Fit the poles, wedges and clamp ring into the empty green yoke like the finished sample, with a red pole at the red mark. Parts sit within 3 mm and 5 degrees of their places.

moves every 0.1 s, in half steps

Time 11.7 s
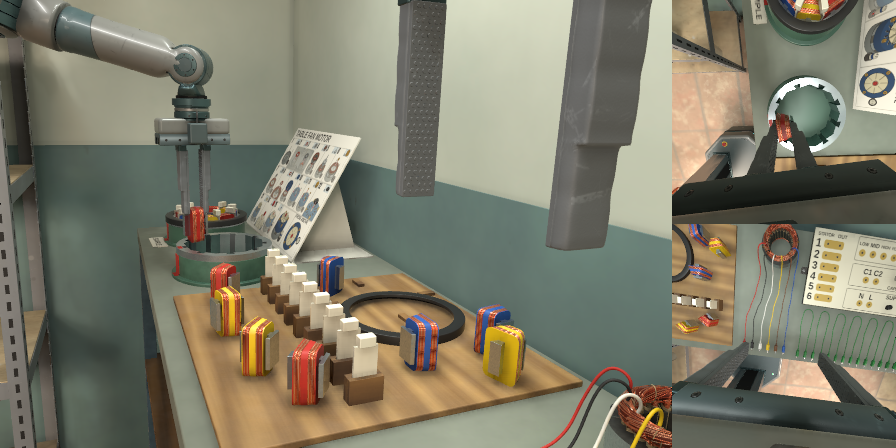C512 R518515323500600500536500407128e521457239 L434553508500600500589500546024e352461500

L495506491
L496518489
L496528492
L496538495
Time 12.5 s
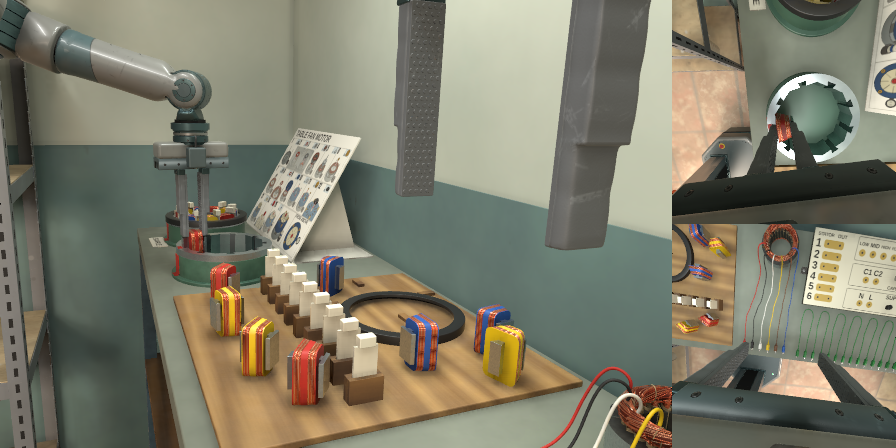C512 R518515323500600500536500407128e521457239 L433565507500600500589500547024e352471498

L497526498
L497512498
hold
hold
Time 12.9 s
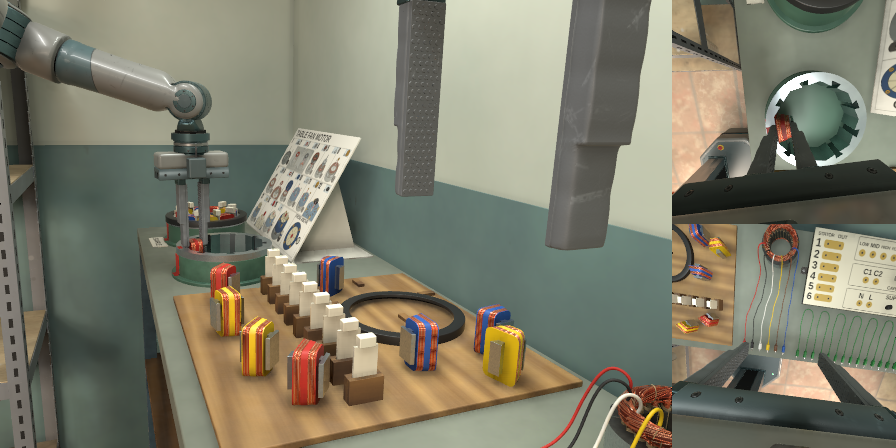C512 R518515323500600500536500407128e521457239 L433568507500600500589500546024e353474498

hold
L497502498500500500513
hold
hold
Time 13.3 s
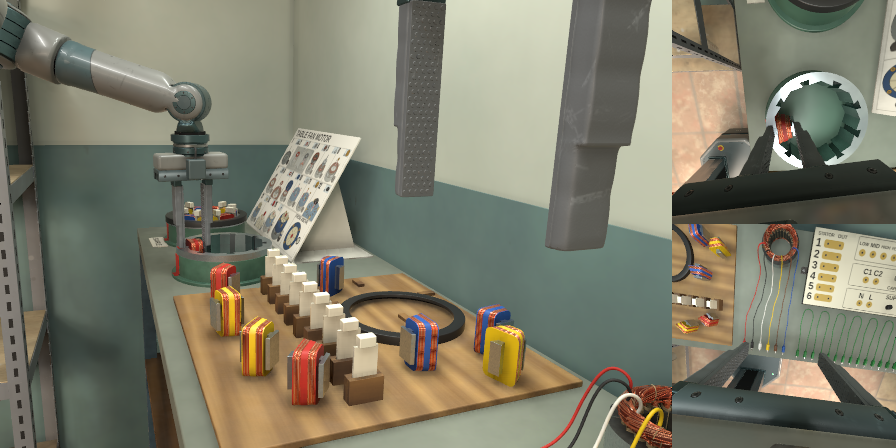C512 R518515323500600500536500407128e521457239 L433569507500600500589500546037e353474497

hold
L500494497
L500476497
L502454494
L513440467500506500500
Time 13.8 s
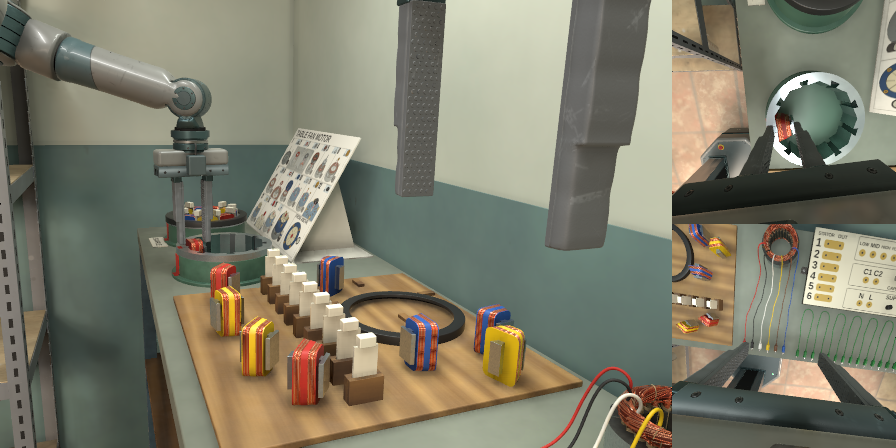C512 R518515323500600500536500407128e521457239 L433566507500600500589500546037e352472498

L528442431500512500507
L544456395498520499500
L552472374500526500500
L557488362500532500500
